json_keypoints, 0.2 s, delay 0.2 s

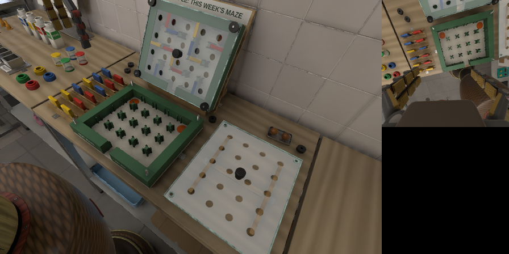R 410 287 1193, 0 0 -100, -6 -100 0, 132. Base. Camera 220 -294 1453, 51 41 -76, 67 -74 5
{"arm": {"points": [410.5, 287.4, 1312.9, 414.9, 362.8, 1192.7, 405.4, 211.2, 1193.1]}, "base": [0.0, 0.0, 0.000]}

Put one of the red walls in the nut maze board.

{"arm": {"points": [453.2, 342.5, 1231.2, 478.6, 386.3, 1110.8, 426.3, 297.2, 1111.6]}, "base": [0.0, -0.1, 0.000]}
